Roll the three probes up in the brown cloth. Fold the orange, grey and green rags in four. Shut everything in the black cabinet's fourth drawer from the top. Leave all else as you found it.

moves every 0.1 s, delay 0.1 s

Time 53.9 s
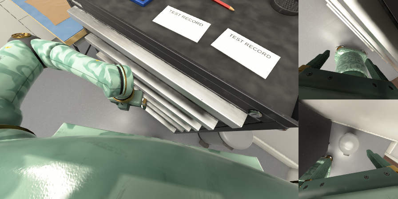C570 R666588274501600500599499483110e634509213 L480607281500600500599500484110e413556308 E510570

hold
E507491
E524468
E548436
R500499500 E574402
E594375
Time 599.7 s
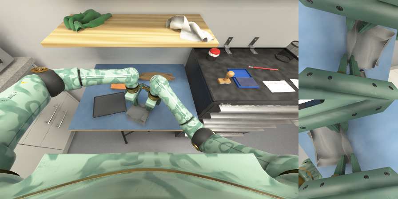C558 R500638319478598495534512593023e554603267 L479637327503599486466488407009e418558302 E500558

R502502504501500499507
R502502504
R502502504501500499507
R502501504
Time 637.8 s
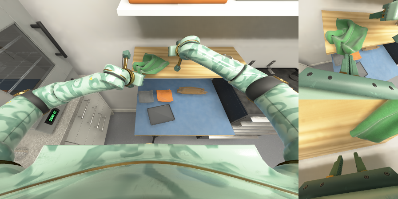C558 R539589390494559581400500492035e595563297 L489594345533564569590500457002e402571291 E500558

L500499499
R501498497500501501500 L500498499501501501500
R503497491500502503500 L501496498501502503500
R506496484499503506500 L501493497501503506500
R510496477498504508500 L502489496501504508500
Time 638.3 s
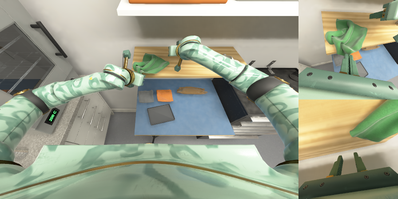C558 R539588389494559581400498494035e596563296 L489593345533564569590502456002e402571291 E500558

R511495474498505510503 L502487496501505510500
R510494473497506511500 L502487496501505511500
R509495474497506511500 L502488496501505510500
R509496475497506511500 L502488495501505510500
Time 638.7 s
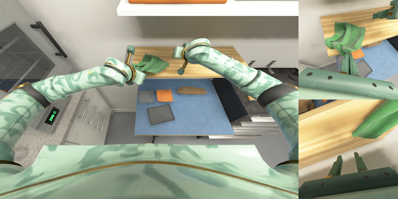C558 R543586378491560580401484501038e604564290 L490588344528567568586515450002e405566295 E500558

R509497476497506511503 L503488495501505510500
R508498477497505511500 L503488495501505510500
R508499479497506511500 L503489495501505510500
R507500480495507512500 L503490494500506509500
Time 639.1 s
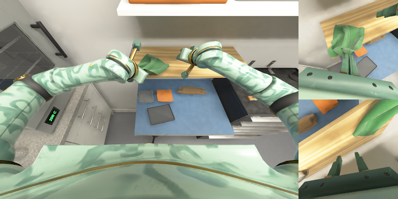C558 R547585368488561578406468510041e611565284 L491583342523570568579527445002e408561299 E500558

R507501480494507513500 L503491494498506508500
R506501480494507513500 L503490494498506508500
R506501481494508512500 L503490494499505508500
R506501481493508512500 L503491494499505508500
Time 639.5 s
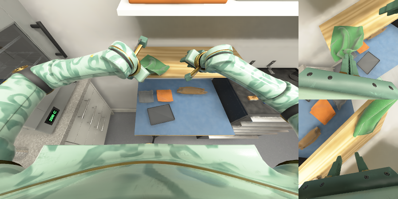C558 R550585360484564575415453522041e616565278 L492579340520573565570536438002e411556303 E500558

R505501483494507512503 L503492494498505508500
R505502483494507512500 L504492493498506508500
R505502483494508513500 L504492493499506508500
R505502484493508513500 L504492493499505508500
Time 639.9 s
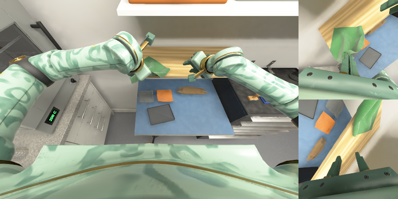C558 R552586352480567571428441536044e621564273 L494576337516577562560542432002e415550306 E500558

R505501485493507512500 L503491493498505508500
R504501485494507512500 L503492493498506508500
R503502486494507512500 L503493492499506508500
R503502487494508513500 L503493492499505507500
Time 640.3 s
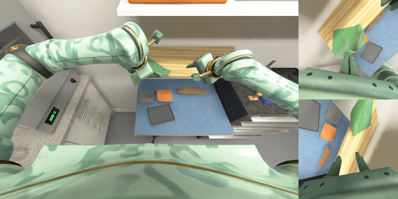C558 R554587346476569568445433549044e625562267 L495572334512580559549547426002e418543308 E500558

R503502488493507512503 L503492492498505507500
R502503489491505512500 L503492492497507506500
R502505489490503512500 L503493491496508505500
R502506489490502511500 L503494491496507504500
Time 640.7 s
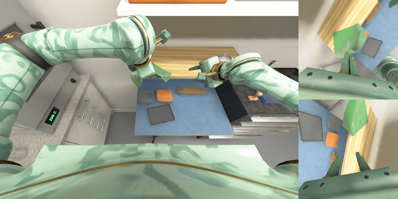C558 R555588341469571563463430561047e628560262 L497569331509582556537550421002e421537310 E500558

R502508489489502511500 L503494490496507504500
R502510488489502511500 L503494490496508504500
R501511489489502511500 L503494490496508504500
R501512490489502512500 L502494490496508504500
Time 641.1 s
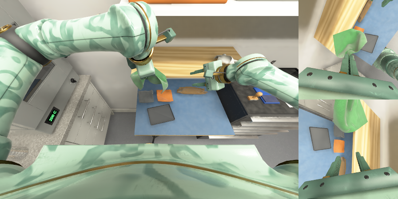C558 R556591336459574553477435573047e631557258 L498567327510586550525547415002e423534310 E500558

R501513491489501512503 L502494489496508504500
R501514491489501511500 L502494489496508504500
R500514491489502511500 L503494489496507504500
R500515492489502511500 L502495489496507504500
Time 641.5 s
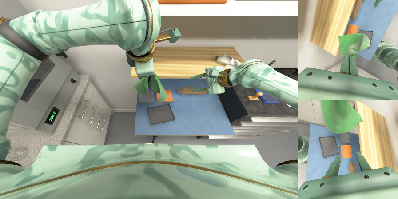C558 R556597332447574542489445583050e632556254 L499565323510589544512543410002e424530310 E500558

R500514493490502510500 L502496489496507504500
R500511495492501508500 L502496491497506503500
R500507497495501505500 L501497494498504502500
hold
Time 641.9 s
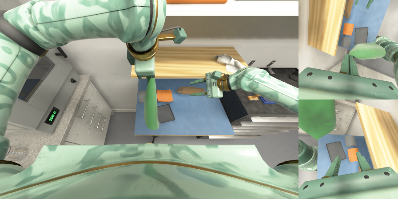C558 R556603329438571533499456590050e632557252 L500563318509592538501538408002e426527310 E500558

R499501499500500501500
hold
hold
hold
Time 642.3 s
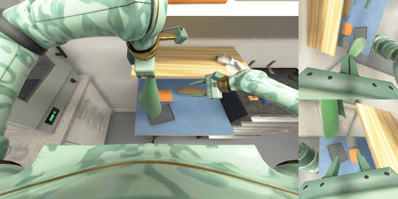C558 R556604329436569533500458591050e632558252 L500562318509592537499538407002e426527310 E500558

R500499500
hold
hold
hold
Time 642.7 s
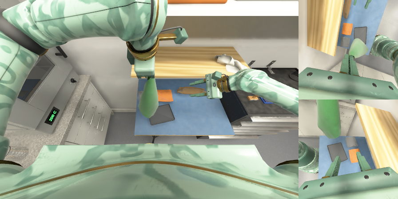C558 R556604329436569533500458591050e632557252 L500563318509592537499538407002e426527310 E500558

hold
hold
hold
hold
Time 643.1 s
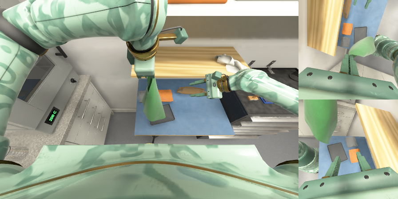C558 R556604329436569533500458591050e632557252 L500563318509592537499538407002e426527310 E500558

hold
hold
hold
hold
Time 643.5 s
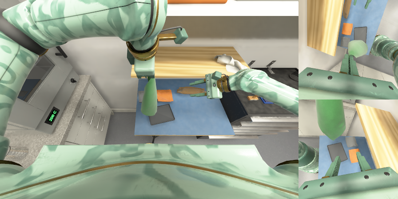C558 R556604329436569533500458591050e632557252 L500563318509592537499538407002e426527310 E500558

hold
hold
hold
hold
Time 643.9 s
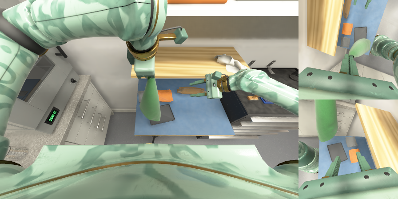C558 R556604329436569533500458591050e632557252 L500563318509592537499538407002e426527310 E500558

hold
hold
hold
hold
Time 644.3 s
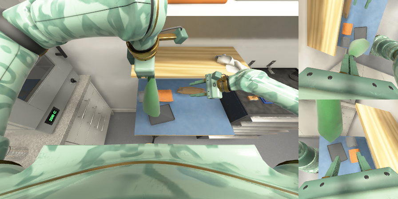C558 R556604329436569533500458591050e632557252 L500563318509592537499538407002e426527310 E500558

hold
hold
hold
hold
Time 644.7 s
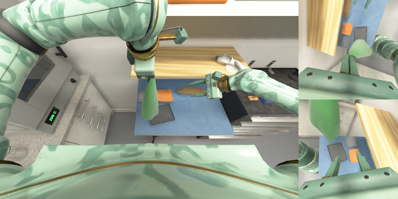C558 R556604329436569533500458591050e632557252 L500563318509592537499538407002e426527310 E500558

hold
hold
hold
hold
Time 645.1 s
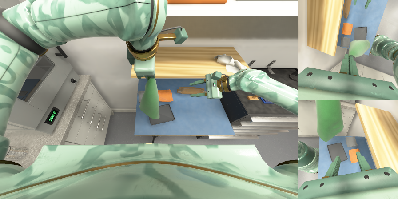C558 R556604329436569533500458591050e632557252 L500563318509592537499538407002e426527310 E500558

hold
hold
hold
hold
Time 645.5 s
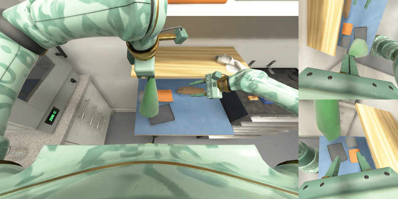C558 R556604329436569533500458591050e632557252 L500563318509592537499538407002e426527310 E500558

hold
hold
hold
hold
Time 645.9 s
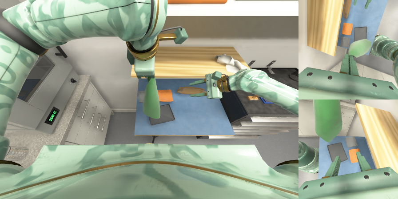C558 R556604329436569533500458591050e632557252 L500563318509592537499538407002e426527310 E500558

hold
hold
hold
hold
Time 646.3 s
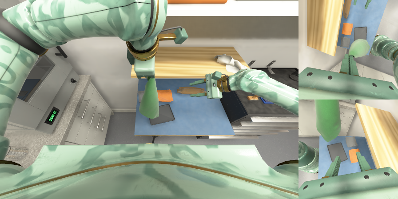C558 R556604329436569533500458591050e632557252 L500563318509592537499538407002e426527310 E500558

hold
hold
hold
hold
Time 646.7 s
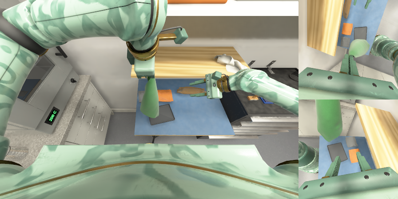C558 R556604329436569533500458591050e632557252 L500563318509592537499538407002e426527310 E500558

hold
hold
hold
hold
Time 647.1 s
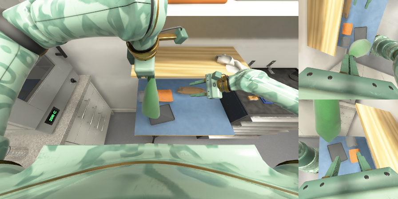C558 R556604329436569533500458591050e632557252 L500563318509592537499538407002e426527310 E500558

hold
hold
hold
hold
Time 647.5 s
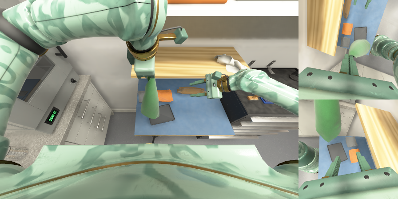C558 R556604329436569533500458591050e632557252 L500563318509592537499538407002e426527310 E500558

hold
hold
hold
hold
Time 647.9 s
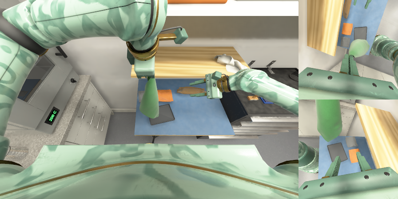C558 R556604329436569533500458591050e632557252 L500563318509592537499538407002e426527310 E500558

hold
hold
hold
hold
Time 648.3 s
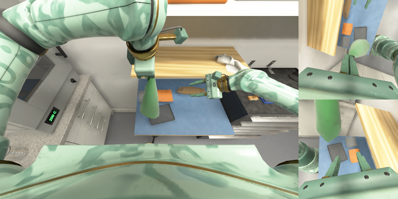C558 R556604329436569533500458591050e632557252 L500563318509592537499538407002e426527310 E500558

hold
hold
hold
hold
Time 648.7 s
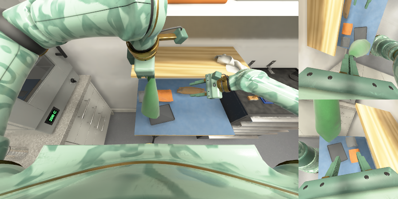C558 R556604329436569533500458591050e632557252 L500563318509592537499538407002e426527310 E500558

hold
hold
hold
hold
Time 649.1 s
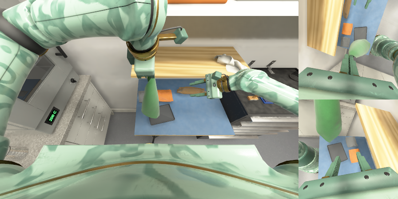C558 R556604329436569533500458591050e632557252 L500563318509592537499538407002e426527310 E500558

hold
hold
hold
hold
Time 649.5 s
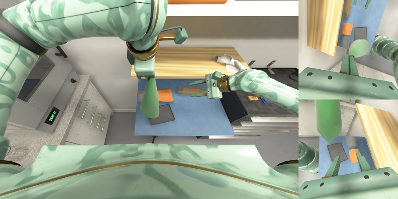C558 R556604329436569533500458591050e632557252 L500563318509592537499538407002e426527310 E500558

hold
hold
hold
hold
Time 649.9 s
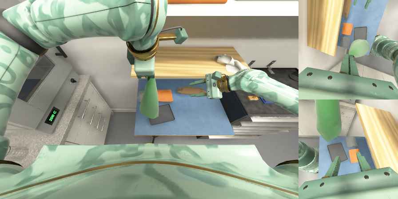C558 R556604329436569533500458591050e632557252 L500563318509592537499538407002e426527310 E500558

hold
hold
hold
hold
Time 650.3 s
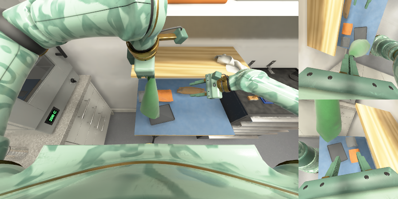C558 R556604329436569533500458591050e632557252 L500563318509592537499538407002e426527310 E500558

hold
hold
hold
hold
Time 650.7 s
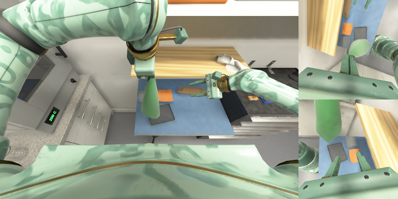C558 R556604329436569533500458591050e632557252 L500563318509592537499538407002e426527310 E500558

hold
hold
hold
hold
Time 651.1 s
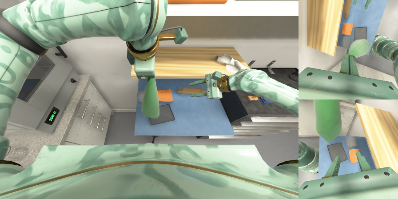C558 R556604329436569533500458591050e632557252 L500563318509592537499538407002e426527310 E500558

hold
R499501498499502500500 L499500500500503500500
R498502497499505501500 L499500501501507501500e499509500
R497503496499507501500 L498500501501510503500
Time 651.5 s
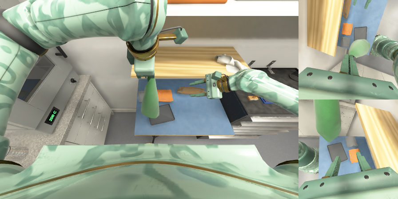C558 R556604329436570533501458591050e632557252 L500563318509592537498538407002e425527310 E500558

R496503495499509501500 L498500501501513504500
R496504495499510502500 L498501501501514504500
R496504496499511502497 L498501502502515504500
R496505496499511502500 L498500502502515504500e497515500
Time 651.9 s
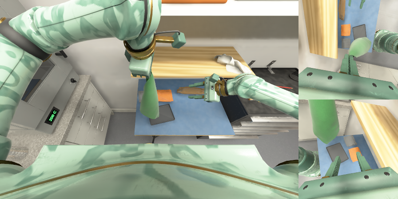C558 R555605327439569540513460590050e633557250 L499563318511592537480538410002e424531310 E500558

R496505495499510502500 L498500502502514504500
R497505495499510501500 L498501502502514504500
R497505495500511501500 L498501501502514504500
R496506495499511502500 L498501501501515504500
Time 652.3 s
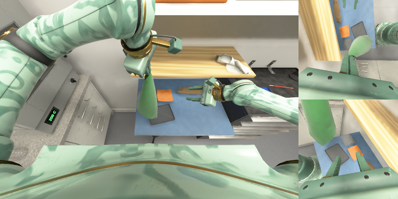C558 R553607325445568548528461588047e633558248 L498563319514592536459539418002e424536310 E500558

R496506495499510502500 L498500501501514504500
R496505495499510502500 L498500502501514504500
R496506495498509502500 L498501502502515504500
R494506494497505505500 L498501501502515504500e500514498
